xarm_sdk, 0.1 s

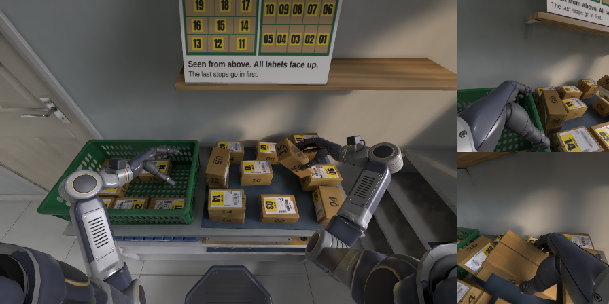R 508 -271 247, 0 71 -71, 100 1 1, 80, tips 14 -2 125, 21 93 126, 4 93 126, -12 94 122, -28 91 109. L 436 182 287, 13 -71 -69, -99 -6 -12, 96, tips 15 12 123, 21 -105 124, 4 -105 125, -13 -107 122, -27 -101 104. Base. Head 0 50. Camera 111 0 749, 64 0 -77, 0 -100 0
right.set_servo_cartesian([508.3, -271.1, 247.2, 179.3, -45.1, 91.3])
right.set_gripper_position(707)
right.move_thumb(13.5, -1.6, 124.8)
right.move_index(20.8, 93.0, 125.9)
right.move_middle(3.8, 93.4, 125.6)
right.move_ring(-12.2, 93.7, 121.6)
right.move_little(-27.5, 90.8, 108.6)
left.set_servo_cartesian([436.3, 182.2, 286.8, -169.8, -45.3, -93.8])
left.set_gripper_position(850)
left.move_thumb(14.7, 11.7, 123.1)
left.move_index(21.3, -105.1, 124.4)
left.move_middle(3.8, -105.4, 125.4)
left.move_ring(-12.5, -106.6, 121.6)
left.move_little(-27.2, -100.7, 104.2)
base.move(0.0, 0.0, 0.0)
head.move(0.0, 49.9)

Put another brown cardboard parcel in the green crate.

right.set_servo_cartesian([503.2, -239.0, 263.7, 179.8, -54.6, 90.8])
right.set_gripper_position(577)
right.move_thumb(14.4, 23.3, 125.6)
right.move_index(20.7, 79.6, 126.6)
right.move_middle(3.9, 84.8, 125.3)
right.move_ring(-12.1, 89.0, 121.8)
right.move_little(-28.0, 90.7, 108.8)
left.set_servo_cartesian([445.0, 142.5, 288.2, -170.5, -54.3, -94.2])
left.move_index(21.2, -104.9, 124.8)
left.move_middle(3.9, -105.6, 125.4)
left.move_ring(-12.5, -106.3, 121.5)
left.move_little(-27.6, -104.0, 102.1)
